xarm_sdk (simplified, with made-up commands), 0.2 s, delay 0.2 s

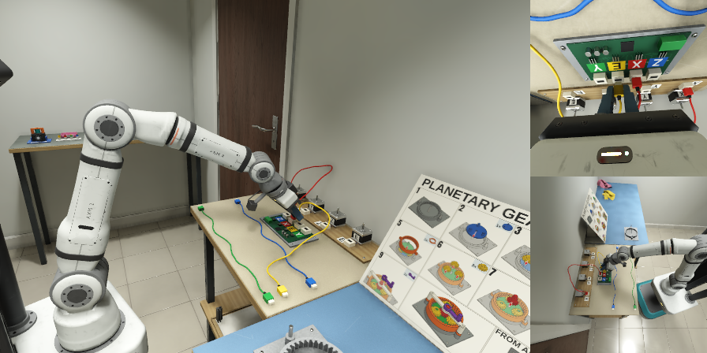R 613 -233 56, 59 -18 -79, 29 96 0, 17. Camera -80 -744 495, 68 64 -35, 70 -72 4
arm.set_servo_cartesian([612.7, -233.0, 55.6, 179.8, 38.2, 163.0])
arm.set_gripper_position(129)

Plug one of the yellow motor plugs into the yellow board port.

arm.set_servo_cartesian([617.3, -234.3, 53.7, 179.7, 38.2, 162.9])
arm.set_gripper_position(0)
